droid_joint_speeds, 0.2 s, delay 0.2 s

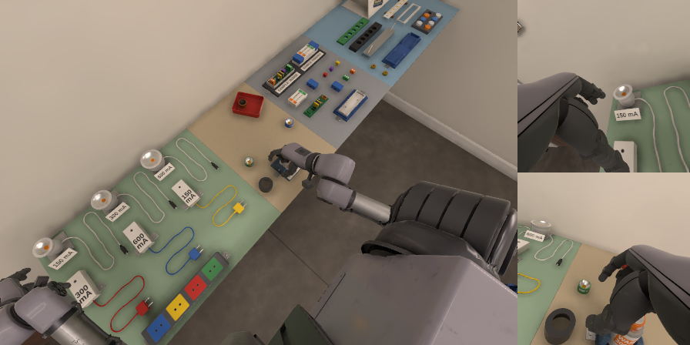R joints -40 26 138 4 -43 42, 337 -296 136, 29 27 -92, 95 -22 23, 36, tips 15 11 124, 24 81 126, 5 43 74, -11 40 66, -27 38 59. L joints 17 18 96 2 -69 31, 589 419 157, 19 -3 -98, -88 -46 -15, 96, tips 15 12 123, 26 -105 124, 5 -106 125, -16 -106 122, -40 -102 103. Torso joints 506. Base. Camera 198 -41 793, 24 -27 -93, -74 -67 0

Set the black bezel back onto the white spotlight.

[0.63, -0.43, -0.20, 0.79, -1.05, -1.90, 0.63, 0.000, 0.000, 0.000, 0.000, 0.000, 0.000, 0.000, 0.000, 0.000, 0.000, 0.000, 0.000, 0.000, 0.000, 0.000, 0.00, 0.00, 0.00, 0.00, 0.00, 0.00, 0.00, 0.000, 0.000, 0.000, 0.000, 0.000, 0.000, 0.000, 0.000, 0.000, 0.000, 0.000, 0.000, 0.000, 0.000, 0.000, 0.000, 0.000, 0.000, 0.00]
